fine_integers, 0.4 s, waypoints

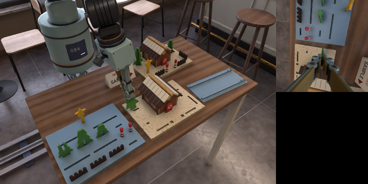R 773 -19 131, 11 14 -98, -99 1 -11, 5. Base. Camera 1289 -324 723, -59 40 -70, 57 82 -1
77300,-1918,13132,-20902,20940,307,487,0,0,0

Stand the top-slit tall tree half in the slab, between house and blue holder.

76639,-472,11833,-20663,20638,695,281,-12,2,0
